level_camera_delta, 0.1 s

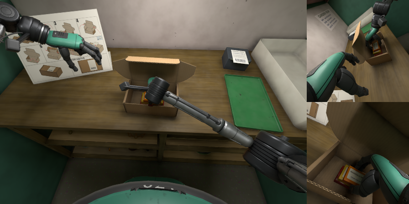R -11 482 379, -9 99 10, 10 -10 99, 45, tips 15 13 124, 24 73 125, 7 74 125, -10 42 56, -22 41 51. L -255 338 417, 17 98 6, -95 18 -25, 80, tips 15 1 125, 24 -94 126, 6 -94 126, -10 -40 66, -21 -39 59. Base. Head 3 50. Camera 540, 0 82 58, 100 0 0

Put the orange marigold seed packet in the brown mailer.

R500501500500500500486t500501500r500500500l500501500 L500500500500500500499t500500500i500500500m500500500r500500500l500500500 B500500500
